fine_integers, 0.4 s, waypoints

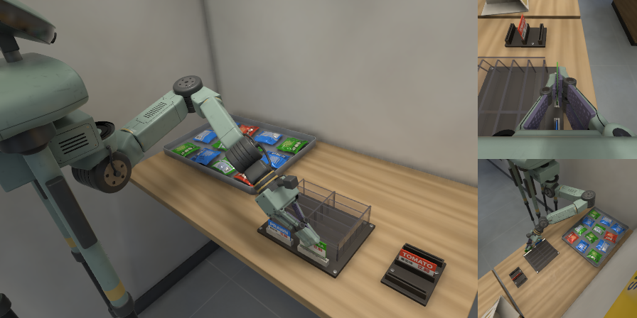R 467 -479 896, 1 -77 -64, -100 -1 0, 1. Base. Camera 41 -764 1438, 55 65 -53, 70 -70 -12
46715,-47851,89599,17120,-16968,7994,112,0,0,0

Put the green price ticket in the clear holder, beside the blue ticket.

46796,-47857,88468,17115,-16899,7946,1,-2,0,-1
